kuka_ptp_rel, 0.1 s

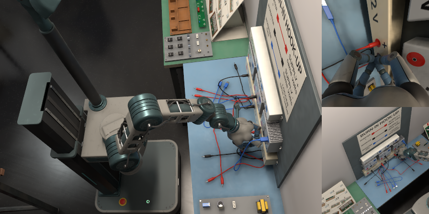R joints 65 -83 24 108 14 15 61, 640 -63 105, 57 -5 -82, 51 -76 41, 6, tips 0 -15 155, 8 0 152, 0 10 153, -12 0 154. Torso joints 527. Base. Camera 469 -579 1377, -15 48 -87, 99 3 -16

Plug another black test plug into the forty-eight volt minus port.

PTP_REL {A1 0.03, A2 -0.04, A3 -0.06, A4 0.06, A5 0.00, A6 -0.02, A7 0.01}
GRIP(22.4)
SET_thumb({thumb_x 0.0, thumb_y -6.1, thumb_z 2.5})
SET_index({index_x 8.5, index_y 0.0, index_z 3.7})
SET_middle({middle_x 0.0, middle_y 8.8, middle_z 3.6})
SET_ring({ring_x -9.2, ring_y 0.0, ring_z 4.1})
